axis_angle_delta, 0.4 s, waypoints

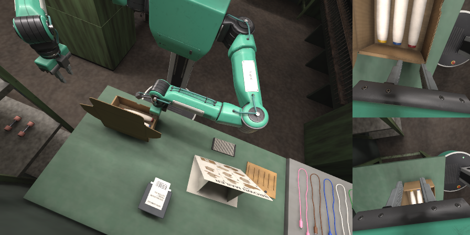R 534 -354 283, 0 -1 -100, -100 -6 0, 38. L 454 32 119, 0 -1 -100, -100 -6 0, 39. Base. Camera 812 155 864, -46 -3 -89, -36 92 15

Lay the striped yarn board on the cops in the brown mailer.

right position: 0.0 -0.1 0.0; rotation: -0.89 -0.43 -0.15 0.1
left position: -0.9 15.3 -0.6; rotation: 0.17 0.07 0.98 0.5
base: 0.0 0.0 0.0
